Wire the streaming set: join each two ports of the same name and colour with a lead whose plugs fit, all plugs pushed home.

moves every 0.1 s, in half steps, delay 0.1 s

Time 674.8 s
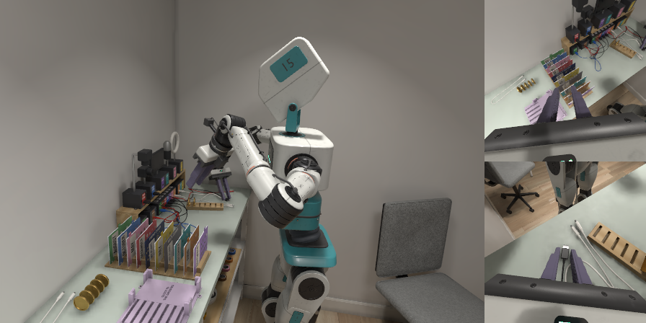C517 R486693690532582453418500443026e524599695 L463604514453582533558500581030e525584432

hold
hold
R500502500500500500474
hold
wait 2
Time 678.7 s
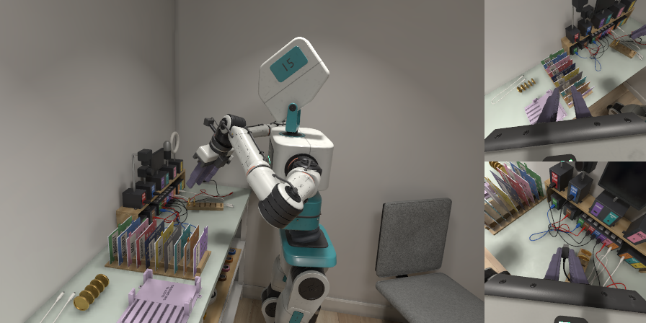C517 R459647641446582479463499593018e556590703 L463604514453582533558500581030e525584432

R435504494499538502500
R436508497499538502500e409498483
R437512499500538500500e412496477
R433518504500536500500e417502471
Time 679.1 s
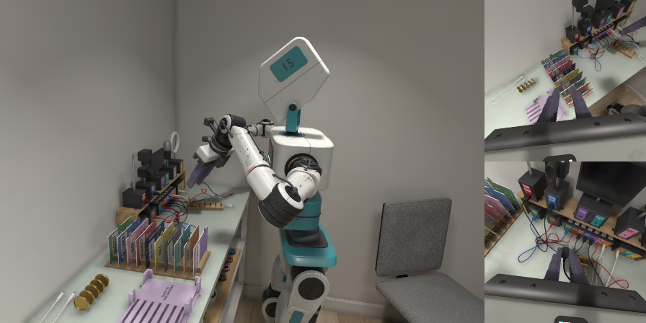C517 R444649640443582495491500600018e535590700 L463604514453582533558500581030e525583432

R427526508500534500500e422508469
R419530511499528502500e428508465
R412528512499518502500
R423522513500508500500
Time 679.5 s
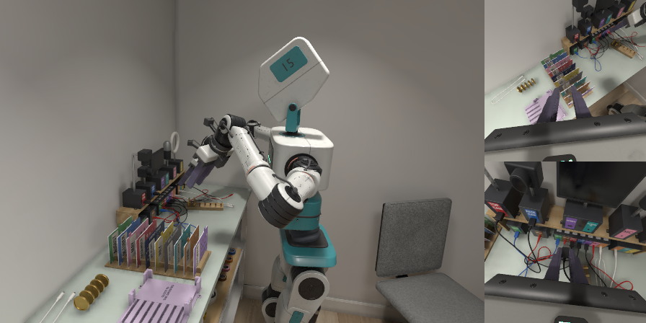C517 R427655642443582508514500599018e517591693 L463604514453582533558500581030e525583432

R444514509
R467508506499500502500
hold
hold
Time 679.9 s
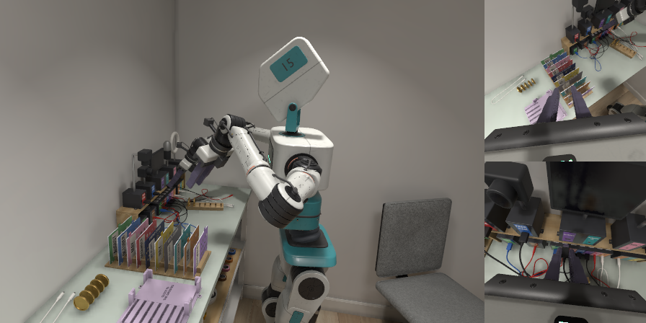C517 R416658643443582509516500599018e509593688 L463604514453582533558500581030e525583432

hold
R493500501
R487498505499500502500
R482498506
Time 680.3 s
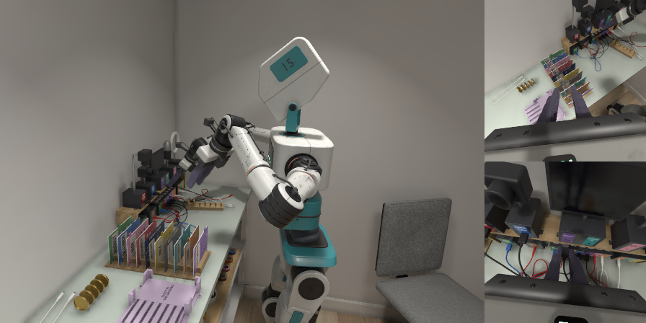C517 R415657644443581509516500599018e509593687 L463604514453582533558500581030e525583432

R480498507501500503500
R481498505501500503500
R483498504501500503500
R481496505500500504500
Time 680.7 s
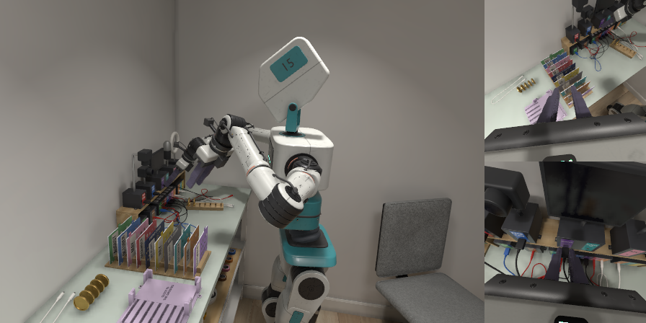C517 R412657645442581509516500599018e508594686 L463604514453582533558500581030e525583432

R475494507501500507500
R470492509502502510500
R468490508502502512500
R467488512
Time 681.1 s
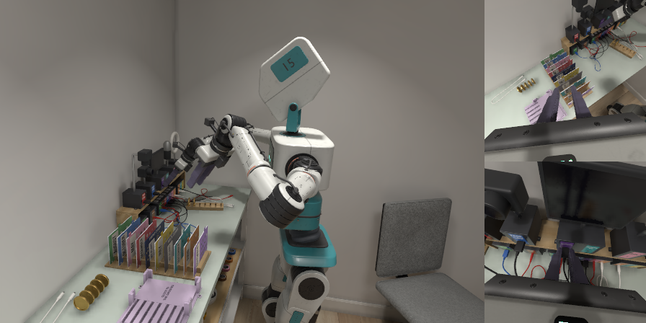C517 R411658645441580510517500599018e507594686 L463604514453582533558500581030e525583432

R465488511
R475492509501500507500
R487494505500500504500
R497498501501500503500
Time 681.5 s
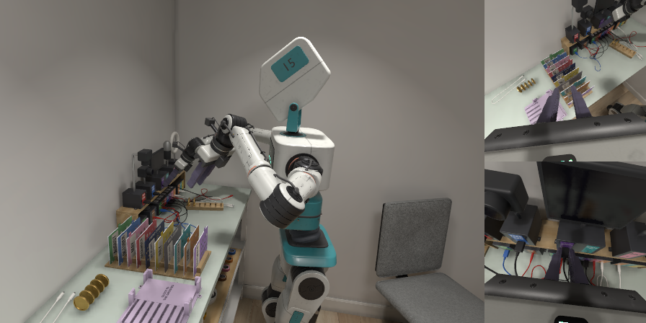C517 R410657645442581509516500599018e507594686 L463604514453582533558500581030e525583432

R504500500500500500500e503490503
R505500498e500494500
hold
hold
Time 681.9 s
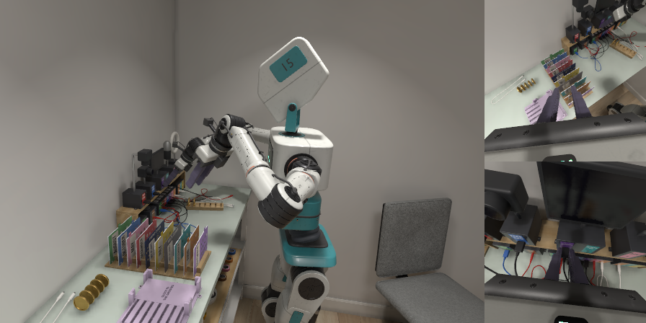C517 R410657645442581510517500599018e507593686 L462604514453582533558500581030e525583432

hold
R503500499501500498510
R502498501500500500505
R507490499
R516480498
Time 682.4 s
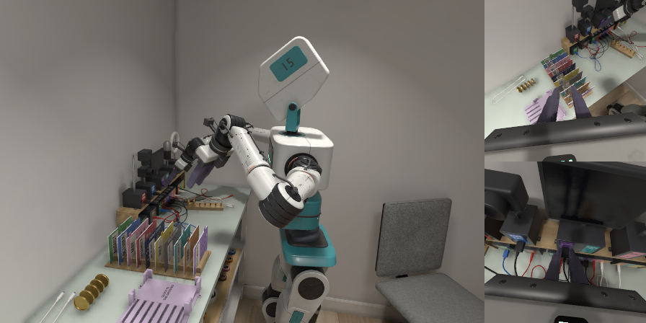C517 R410658645442581510517500599018e507593686 L463604514453582533558500581030e526583432

R533464499501502498500
R545464502500506496500
R553472508498516495500
R561482515497524492500
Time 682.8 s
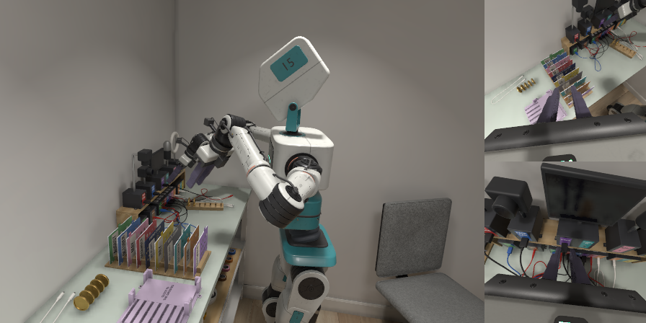C517 R417651645443581511518500598023e511591689 L463604514453582533558500581030e526583432

R560494523497530488500
R552500527497532488500
R548504529497532488500e507490505 Le500502500
R549504534494534489500e512488507
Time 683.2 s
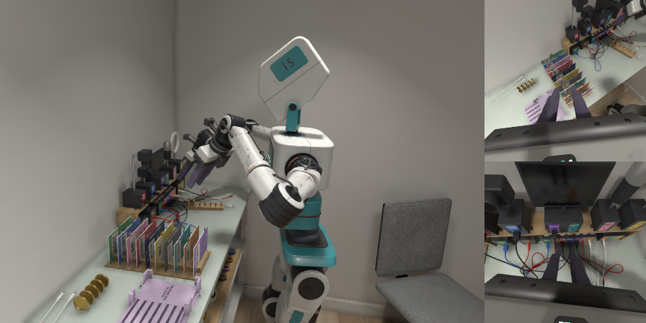C517 R429649649452585520539500592023e514590691 L463604514453582533558500581030e526583432

R549506534494534489500
R549508534496534489500
R548510536495534491500
R545510537494534493497
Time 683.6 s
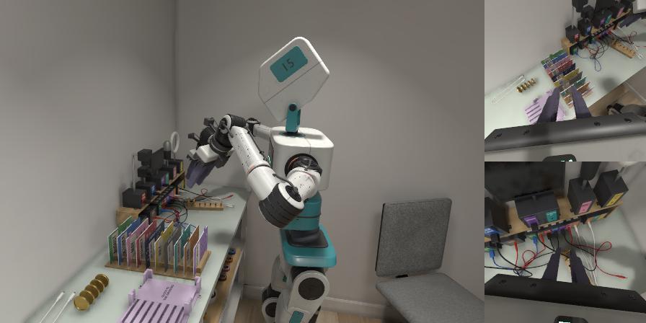C517 R440650657465590527561500579023e516589692 L463604514453582533558500581030e526583432

R545512537494534493500
R543512536495534496500
R543512538495536496500
R544512539497536497500
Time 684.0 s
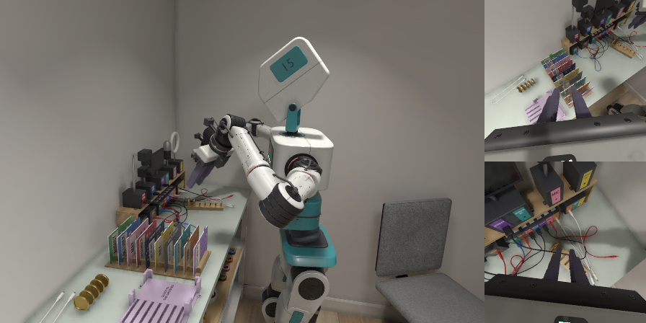C517 R450653665476592531580500561020e522589695 L463604514453582533558500581030e526583432

R544514539496536498500
R542516540498534499500
R540516539501534498500
R540516539503536499500
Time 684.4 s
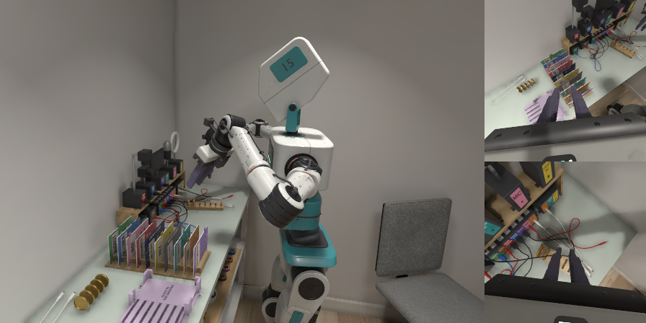C517 R460656674486593534593500537020e528590698 L463604514453582533558500581030e526583432

R542518540502536501500
R540520539504534502500
R540520539504534500500
R538520538507534499500
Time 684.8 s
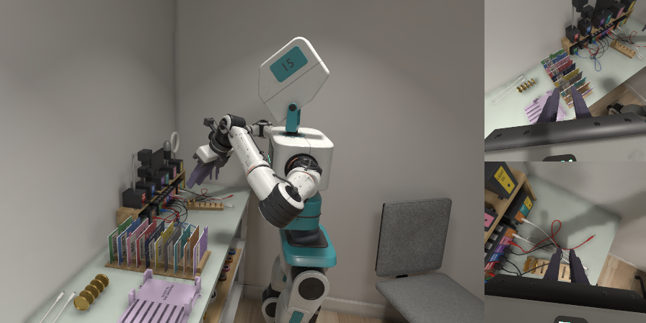C517 R470660683497592538600500507020e534592700 L463604514453582533558500581030e526583432

R538522538509534499500
R538524538509534499500
R536526537510534498500
R535528535510534498500
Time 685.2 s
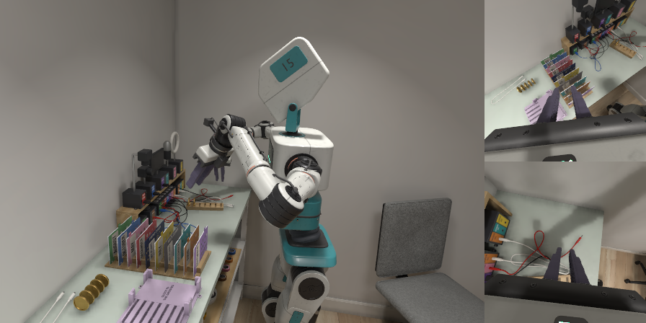C517 R477665691507590543599500484020e536592700 L463604514453582533558500581030e526583432

R534530532510534498500
R532532531511534496500
R529534530511532494500e486506496
R528540527509532493500e485506496
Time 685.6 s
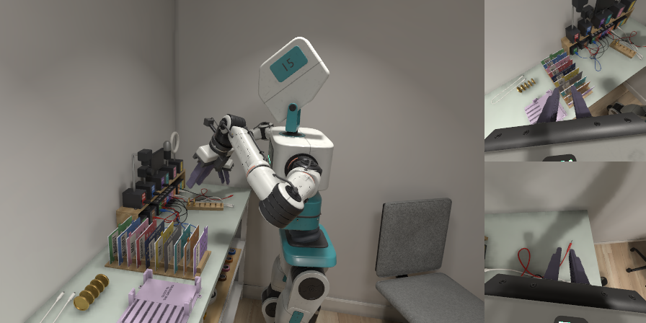C517 R485671698521586546591500459020e536594700 L463604514453582533558500581030e526583432

R527552524509528495500e481510494
R524560521508522497500
R513550514503512497500
R508538508501504498500
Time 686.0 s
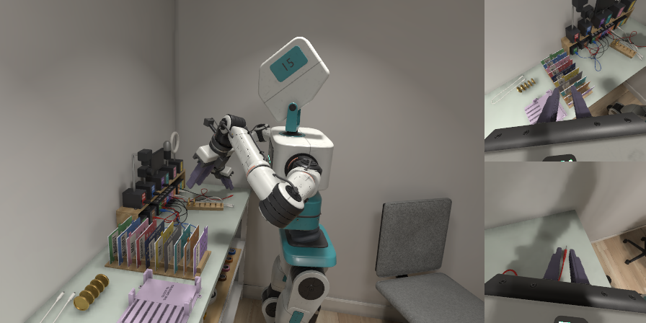C517 R491682704534582546580500440020e532597699 L463604514453582533558500581030e526583432

R504520502
R502506501
R500500500499500502500
hold
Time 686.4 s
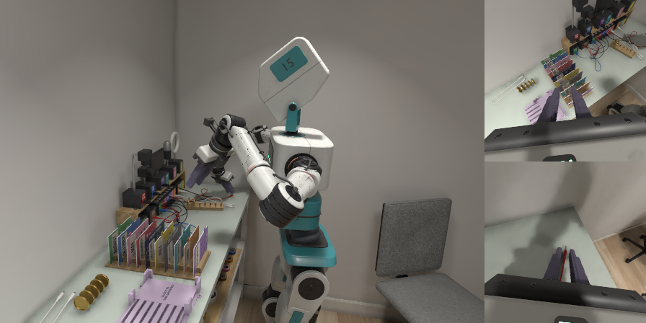C517 R492687705536582545579500439020e530598698 L463604514453582533558500581030e526583432

hold
R500504500
R500506500500502500500
R502508501
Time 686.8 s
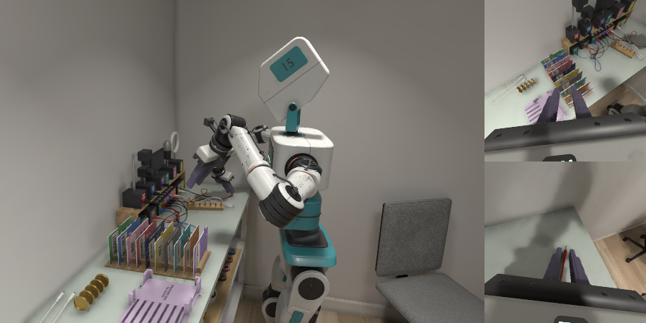C517 R492688705535582545579500438020e531598698 L463604514453582533558500581030e526583432

R502508501500502500500
R502508501
R500508500499502502500
R500508500
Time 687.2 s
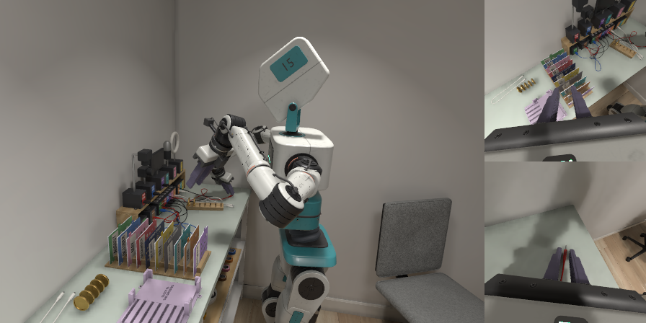C517 R492690705536582545578500437020e530599698 L463604514453582533558500581030e526583432

R502508501
R500508500
R500506500
R500506500
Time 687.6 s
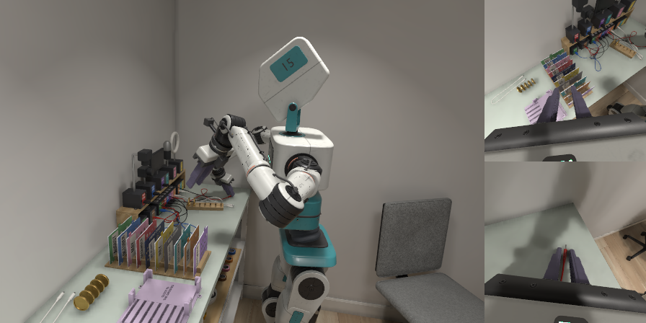C517 R492691705536582544577500437020e530599698 L463604514453582533558500581030e526583432

R500506500
R500506500
R500506500
R500508500
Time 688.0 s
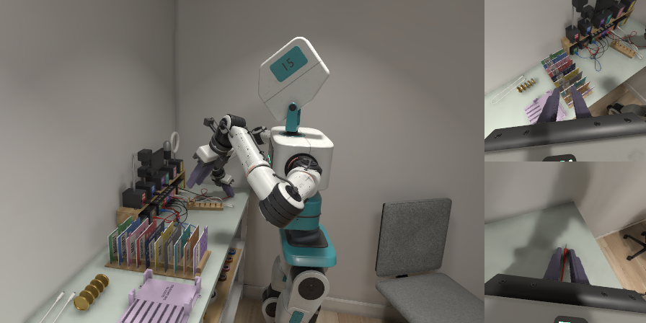C517 R492693705536582544577500437020e530600698 L463604514453582533558500581030e526583432

R500510500
R500500500
hold
hold
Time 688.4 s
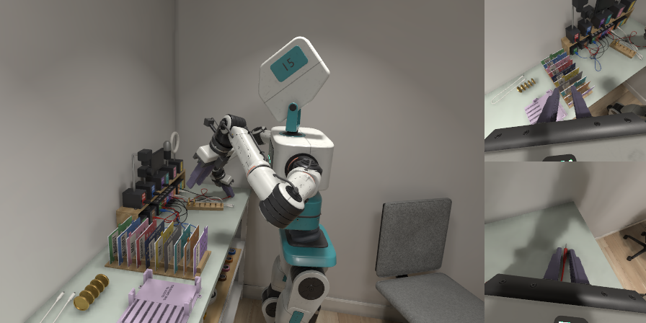C517 R492693705536582544577500437020e529600698 L463604514453582533558500581030e526583432

hold
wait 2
R499500497
R497500497500500500480
hold
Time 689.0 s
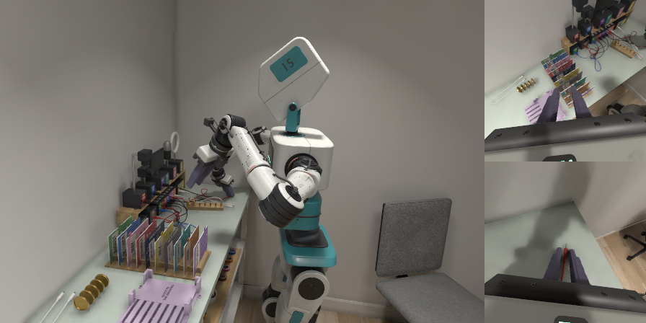C517 R492693705536582544577500437020e530600698 L463604514453582533558500581030e526583432

hold
hold
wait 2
R502498501
R502490501
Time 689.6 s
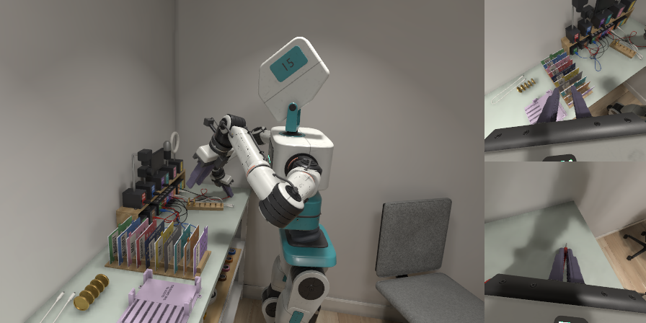C517 R492693705536582544577500437007e529600697 L463604514453582533558500581030e526583432

R506480502500498500500
R517464505501494498500
R530454511501486498500
R545458517500478500500
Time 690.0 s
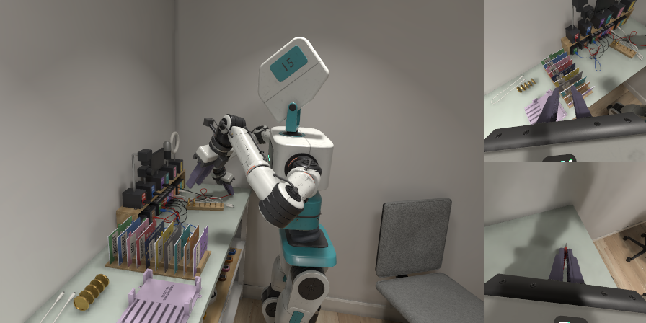C517 R494688705535582545579500439007e533598699 L463604514453582533558500581030e526583432

R555472519500470500500
R559482521500466500500
R558486518501464498500
R550482511501462498500
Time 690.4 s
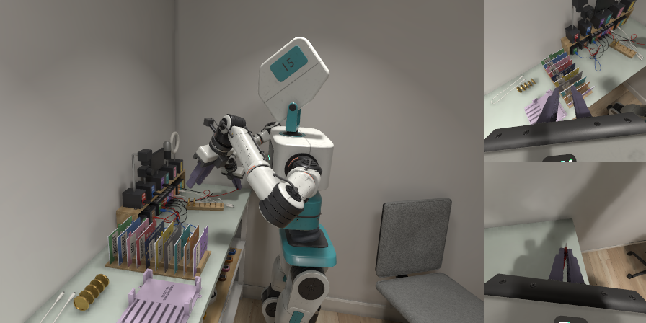C517 R505681709524582552590501457007e550592702 L463604514453582533558500581030e526583432

R536476502501464498500
R512468492501464498500
R487460484500464500500
R466460477498464499500
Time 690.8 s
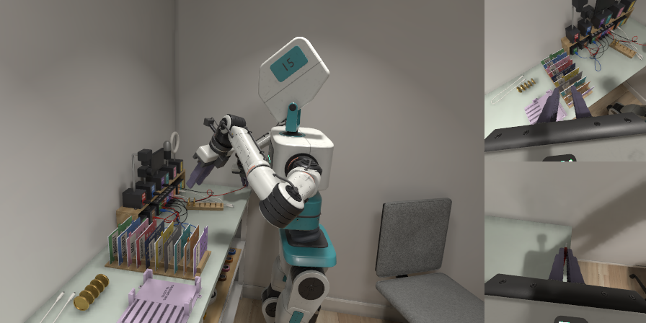C517 R512676710509582557599500485007e566587702 L463604514453582533558500581030e526583432

R453462473498464499500
R447464471500462500500
R443466471502462501500
R441468470500464500500
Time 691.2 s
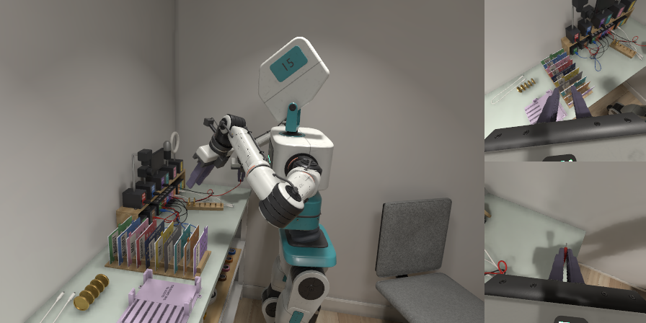C517 R503667704493582556599500513007e569585701 L463604514453582533558500581030e526583432

R441470470500464500500
R441472470500462500500e492512503
R439474470500462500500
R436476471500462500500
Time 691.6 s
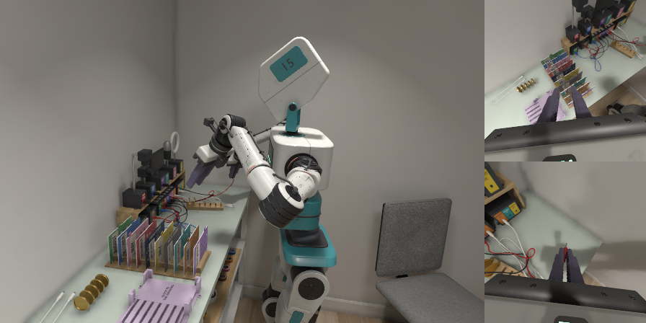C517 R488659697475582552590499544007e566587702 L463604514453582533558500581030e526583432

R436478472500462500500
R436480472499464502500
R436484472499464502500
R432488475500462500500
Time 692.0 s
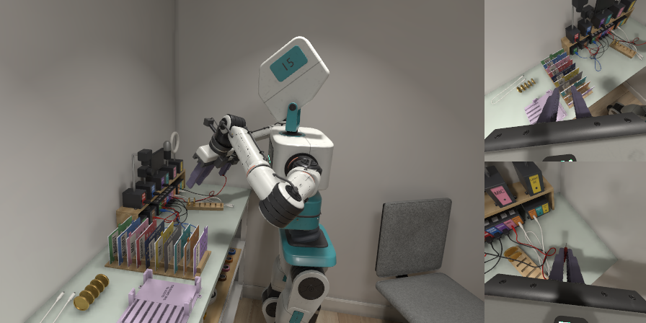C517 R476655691464582544576499565007e563588702 L463604514453582533558500581030e526583432

R431490479500462500500
R432492482499462502500
R431496483499462502500
R432498486500464500500
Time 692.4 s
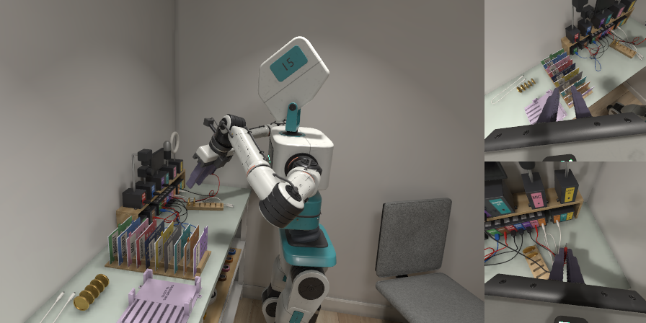C517 R461653686453582531554499584007e557589703 L463604514453582533558500581030e526583432

R431500488500464500500
R425506492499464502500
R418510498499466502500
R411514503500476500500
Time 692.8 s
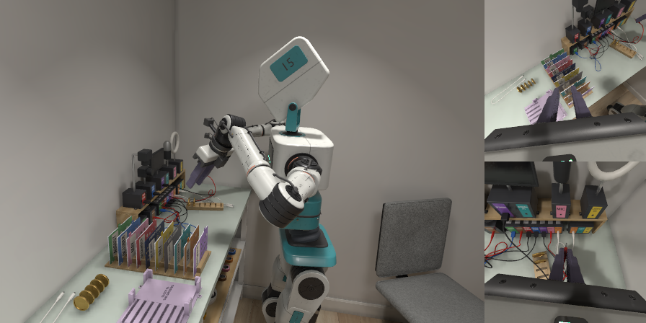C517 R445653684446582517529500596007e550590703 L463604514453582533558500581030e526583432

R412518508502486501500
R431516508502494501500
R456510507
R479504504
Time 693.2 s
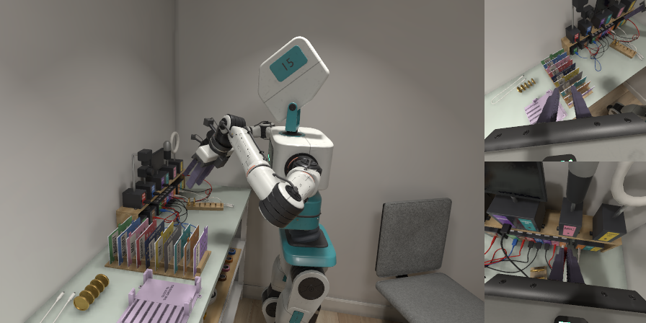C517 R427657685444583510517500599007e536593700 L463604514453582533558500581030e526583432

hold
hold
hold
hold
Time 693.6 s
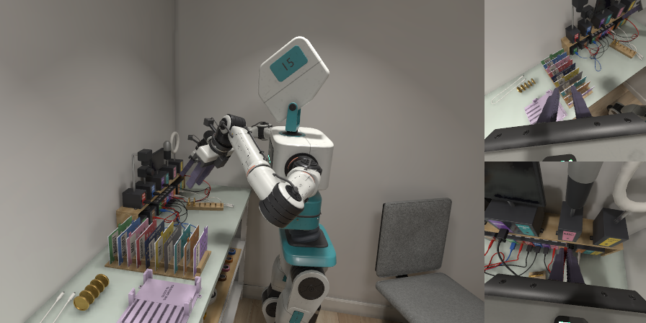C517 R424658685444582510517500599007e534594700 L463604514453582533558500581030e526583432

hold
R495500502499498502500
R487500505
R482500506
R479498504499500502500
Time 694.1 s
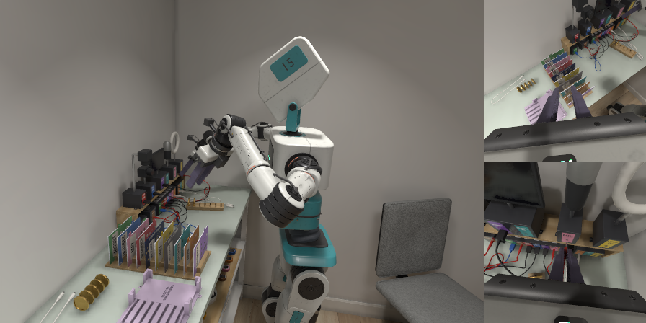C517 R422658686443582509516500599007e532594699 L463604514453582533558500581030e526583432

R479498504
R481498503e486494496
R481496503501500503500
R477494503502500505500
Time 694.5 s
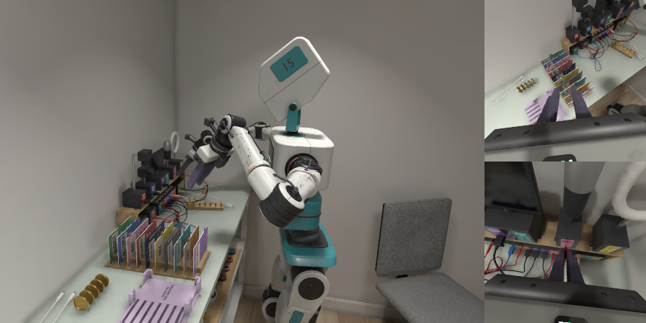C517 R419658687443582509516500599007e530594698 L463604514453582533558500581030e526583432

R474492504501500509500
R467490506502498512500
R468488504502498512500
R467486506
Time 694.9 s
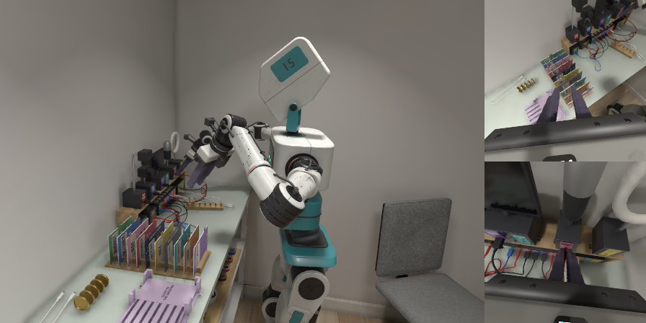C517 R417657687442581509515500599008e529594698 L463604514453582533558500581030e526583432

R477490503501500509500
R488494502500502504500
R498498499502502501500
R507502499501500498500
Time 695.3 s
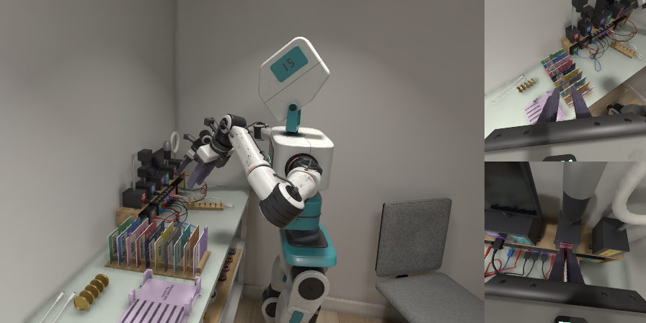C517 R417657687443582509516500599007e528594698 L463604514453582533558500581030e526583432

R507502499
hold
hold
R503502497499500497510
R503500499498500499506
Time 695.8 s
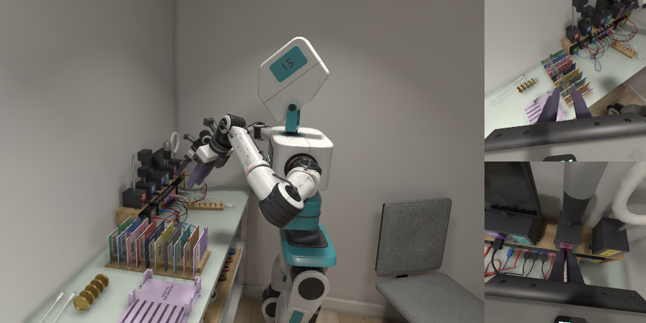C517 R417657687443581509516500599007e529594698 L463604514453582533558500581030e526583432

R507494499500500500500
R514482497
R532464492
R544454488
